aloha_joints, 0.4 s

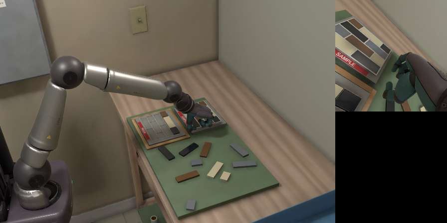R joints -17 31 -8 85 10 27 -8, 652 141 54, 0 -1 -100, 97 23 0, 16, tips 17 25 106, 17 69 108, 6 43 74, -10 40 66, -21 39 59. Torso joints 560. Base. Camera 344 -1052 969, 13 82 -56, 98 -20 -7
[-0.302, 0.539, -0.135, 1.491, 0.171, 0.472, -0.148, 0.17, 0.017, 0.025, 0.106, 0.017, 0.069, 0.108, 0.006, 0.043, 0.074, -0.010, 0.040, 0.066, -0.021, 0.039, 0.059, 0.560, 0.000, 0.000, 0.000]

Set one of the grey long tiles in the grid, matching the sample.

[-0.006, 0.733, 0.016, 1.173, 0.262, 0.617, -0.433, 0.16, 0.017, 0.025, 0.106, 0.017, 0.069, 0.108, 0.006, 0.043, 0.074, -0.010, 0.040, 0.066, -0.021, 0.039, 0.058, 0.560, 0.000, 0.000, 0.000]
